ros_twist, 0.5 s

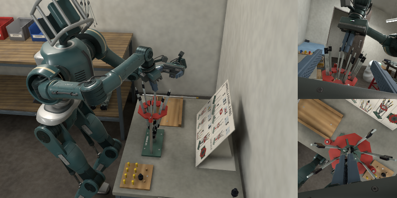R 479 7 348, 16 21 -96, 82 -58 1, 4. L 501 160 344, -14 -96 23, -99 15 1, 100. Base. Camera 828 -1162 1149, -25 78 -58, 95 30 -2

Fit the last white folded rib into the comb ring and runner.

right_twist: {linear: {x: -0.001, y: 0.001, z: -0.018}, angular: {x: 0.00, y: 0.00, z: 0.00}}
right_gripper: {position: 0.000}
left_twist: {linear: {x: 0.000, y: 0.000, z: 0.000}, angular: {x: 0.00, y: 0.00, z: 0.00}}
left_gripper: {position: 0.100}
cmd_vel: {linear: {x: 0.000, y: 0.000}, angular: {z: 0.000}}
